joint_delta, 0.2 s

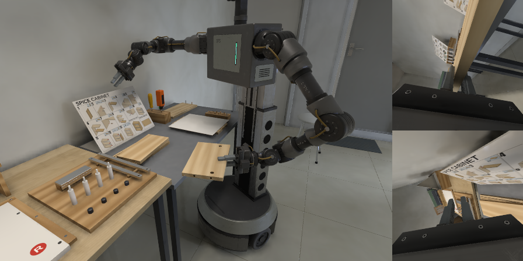R joints 89 69 -91 113 -34 -16 10, 624 -345 1067, 74 35 -57, -52 -24 -82, 16. L joints -3 51 -81 102 62 16 127, 356 268 797, 91 -42 0, 0 0 -100, 16. Torso joints 761. Base. Camera 822 876 1279, -46 -79 -40, -86 51 -3

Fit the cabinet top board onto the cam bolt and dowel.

R452505496576564419491529 L542534486497434544528485 B500500500
